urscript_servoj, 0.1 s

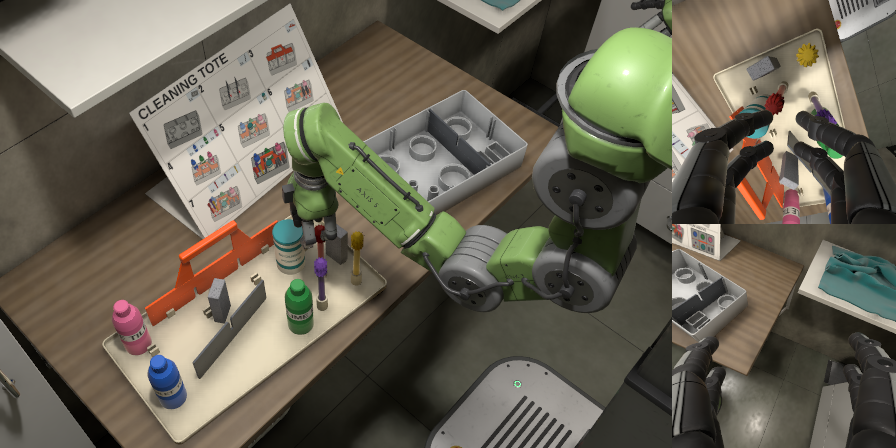R joints 79 -10 29 104 113 -147 70, 326 -489 260, 73 16 -67, 36 -92 18, 126, tips 18 -74 147, 18 74 147, -18 74 147, -18 -74 147. L joints 10 -10 43 86 66 -152 26, 474 259 185, 9 -2 -100, -88 47 -9, 22, tips 18 19 147, 18 -19 147, -18 -19 147, -18 19 147. Torso joints 839. Base. Camera -79 778 1204, 41 -43 -80, -73 -68 -1
servoj([1.3839, -0.1723, 0.5016, 1.8162, 1.9667, -2.5618, 1.2249]) # right
rq_move(0) # right
set_thumb([0.018, -0.074, 0.147]) # right
set_index([0.018, 0.074, 0.147]) # right
set_middle([-0.018, 0.074, 0.147]) # right
set_ring([-0.018, -0.074, 0.147]) # right
servoj([0.1795, -0.1715, 0.7477, 1.5017, 1.1468, -2.6515, 0.4533]) # left
rq_move(211) # left
set_thumb([0.018, 0.019, 0.147]) # left
set_index([0.018, -0.019, 0.147]) # left
set_middle([-0.018, -0.019, 0.147]) # left
set_ring([-0.018, 0.019, 0.147]) # left
set_torso([0.839])
set_base([0.000, 0.000, 0.0000])

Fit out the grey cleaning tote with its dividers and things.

servoj([1.3832, -0.1729, 0.5016, 1.8175, 1.9651, -2.5613, 1.2249]) # right
servoj([0.3233, -0.1127, 0.7377, 1.4142, 1.1471, -2.6219, 0.4443]) # left
set_base([0.000, 0.000, -0.0002])
